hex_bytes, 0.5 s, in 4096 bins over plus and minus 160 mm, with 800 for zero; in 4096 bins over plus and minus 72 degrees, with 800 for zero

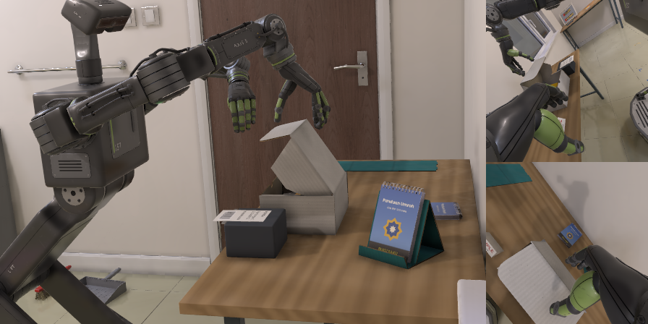R 110 288 1604, -22 98 -1, 97 22 4, 82, tips 15 -2 124, 21 95 127, 4 95 125, -12 96 121, -28 95 107. L -42 358 1931, 0 98 -21, -6 21 98, 82, tips 15 2 124, 21 -95 126, 4 -95 125, -12 -96 121, -28 -96 107. Base. Camera 539, -2 23 97, 100 7 0

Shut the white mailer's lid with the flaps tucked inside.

7ED7FF80380080080025080080080080080080080080080080080080080080080080080080080080080024F800800800800800800800800800800800800800800800800800800
